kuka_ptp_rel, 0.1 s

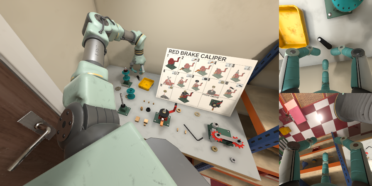R joints 110 72 -75 124 -127 151 100, 328 -360 235, 0 0 -100, 26 96 0, 55, tips 0 -35 147, 30 18 147, -31 18 147. L joints -50 118 17 70 -81 76 112, 447 613 46, 0 1 -100, -81 59 0, 30, tips 0 23 133, 20 -11 132, -20 -12 133. Torso joints 319. Base. Head 55 46. Camera 71 67 505, 40 57 -72, 82 -57 0

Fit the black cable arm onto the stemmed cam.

R: GRIP(54.8)
L: PTP_REL {A1 -0.23, A2 0.31, A3 -0.62, A4 -0.54, A5 0.89, A6 -0.39, A7 8.64}
L: GRIP(29.8)
